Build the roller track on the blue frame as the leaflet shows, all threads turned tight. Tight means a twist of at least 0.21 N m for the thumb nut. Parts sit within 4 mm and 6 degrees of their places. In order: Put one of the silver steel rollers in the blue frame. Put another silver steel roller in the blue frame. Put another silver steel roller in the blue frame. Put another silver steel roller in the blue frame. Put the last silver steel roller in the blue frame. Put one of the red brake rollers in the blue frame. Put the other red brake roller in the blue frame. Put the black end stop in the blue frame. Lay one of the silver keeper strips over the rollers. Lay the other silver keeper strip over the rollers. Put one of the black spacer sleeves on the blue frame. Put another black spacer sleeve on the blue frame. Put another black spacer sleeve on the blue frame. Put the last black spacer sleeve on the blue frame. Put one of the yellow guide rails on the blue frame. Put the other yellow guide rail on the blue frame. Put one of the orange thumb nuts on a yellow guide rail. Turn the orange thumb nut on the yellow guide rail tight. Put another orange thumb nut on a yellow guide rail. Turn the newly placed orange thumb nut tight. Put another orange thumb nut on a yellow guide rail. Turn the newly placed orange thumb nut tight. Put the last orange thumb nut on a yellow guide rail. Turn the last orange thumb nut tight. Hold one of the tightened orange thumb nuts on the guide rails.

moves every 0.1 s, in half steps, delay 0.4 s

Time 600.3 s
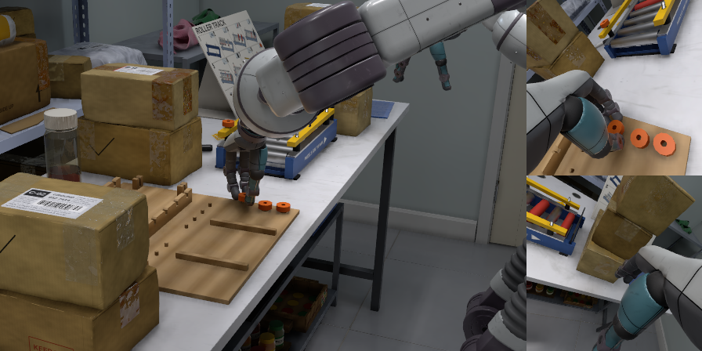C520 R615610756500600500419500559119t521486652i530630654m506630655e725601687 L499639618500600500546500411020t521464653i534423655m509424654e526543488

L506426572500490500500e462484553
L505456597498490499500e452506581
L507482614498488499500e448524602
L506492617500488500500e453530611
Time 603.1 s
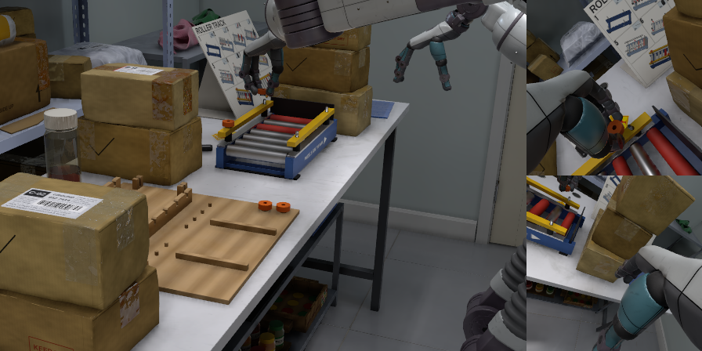C520 R615610757500600500419500559119t521486652i530630654m506630655e725601687 L507616747501600499584499446020t521464653i534423655m509424654e527548616

L507510517
L510512521
L505508516
L504508511
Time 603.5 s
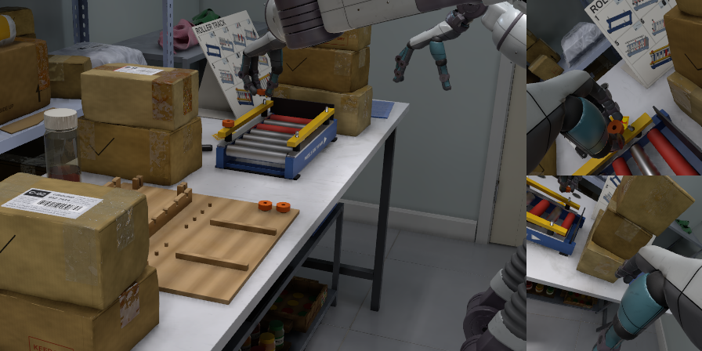C520 R615610756500600500419500559119t521486652i530630654m506630655e725601687 L507616747500600500584500446020t521464653i534423655m509424654e528549617

L502510505
L502512501
L500512500
L500512500
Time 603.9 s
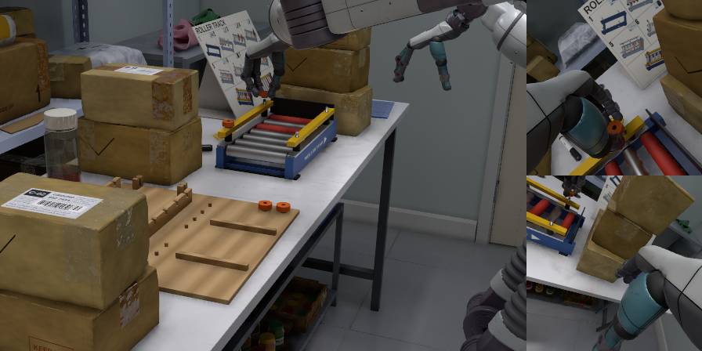C520 R615610757500600500419500559119t521486652i530630654m506630655e725601687 L509618750500600500584499446020t521464653i534423655m509424654e530549620

L500512500
hold
hold
hold
